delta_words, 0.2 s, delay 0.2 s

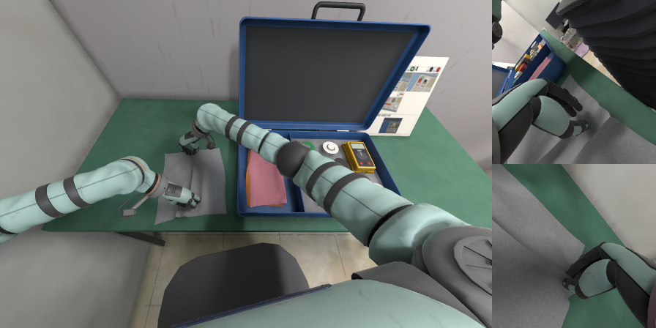R -194 532 383, 0 100 0, -100 0 -2, 0, tips 13 35 103, 17 47 104, 4 47 104. L -169 523 170, 1 100 0, -100 1 1, 16, tips 13 -25 104, 18 -54 106, 4 -54 105. Base. Head -12 49. Camera 1324, 3 85 53, 100 -3 0

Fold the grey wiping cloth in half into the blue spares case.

R right 1 down 1 tipaway 0t501510496i500493497m500498499 L up 1 open 9t500507500i500494499m500493500 B500500500
